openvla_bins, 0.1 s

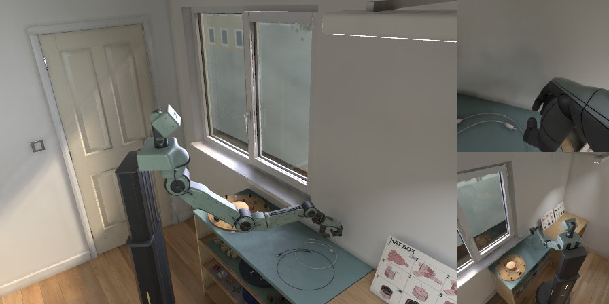R 569 467 1956, 17 89 42, 97 -23 9, 8, tips 22 37 129, 24 75 131, 8 53 89, -13 48 80. Base. Camera 1381, -6 -91 -41

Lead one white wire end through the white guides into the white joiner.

128 135 131 128 128 128 18 128 128 128 128 128 128 128 128 128 128 128 128 128 128 128
